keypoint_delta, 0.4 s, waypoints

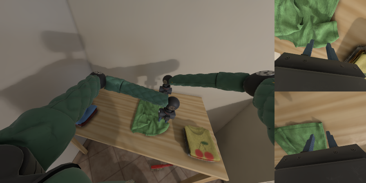R 260 678 679, 0 100 -1, 96 0 -26, 40. L 195 662 409, -12 99 2, 99 12 -11, 42. Base. Camera 1555, 0 66 75, 100 0 0

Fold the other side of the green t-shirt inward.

R500503499 L523516486527494501526507488 B500500500
